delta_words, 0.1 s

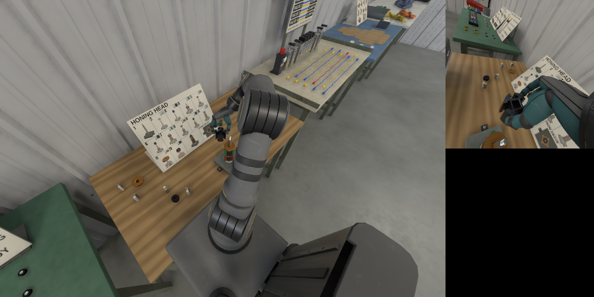R -11 507 474, -1 95 -31, -100 0 3, 28, tips 11 11 105, 12 65 105, 6 38 53. Base. Camera 760, 0 80 61, 100 0 0

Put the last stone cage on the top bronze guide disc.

R right 40 up 4 away 18 tipnear 1 ccw 2 close 15t502523496i503477495m500500500
